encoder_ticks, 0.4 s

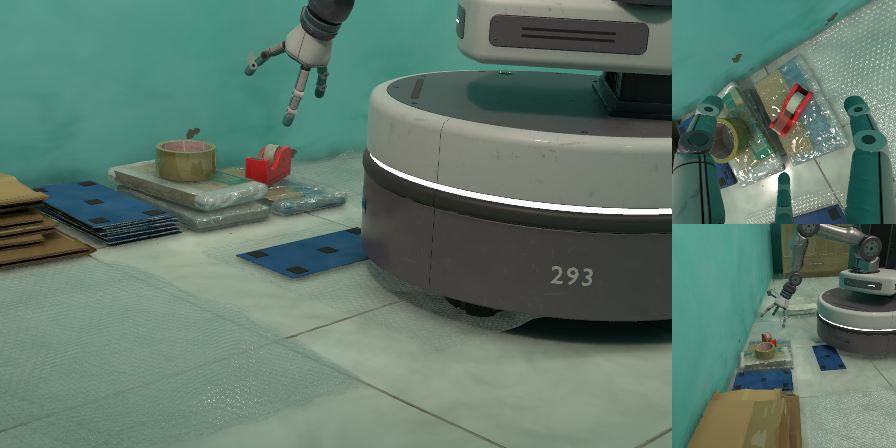R joints 39 63 110 -24 154, 416 -284 175, 40 -32 -86, -87 14 -47, 119, tips 0 -69 123, 60 35 123, -60 35 123. Torso joints 33. Camera 131 1460 478, 11 -95 -28, -99 -12 5
2488,2764,3300,1772,3802,119,0,-69,123,60,35,123,-60,35,123,33

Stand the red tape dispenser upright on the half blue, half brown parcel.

done
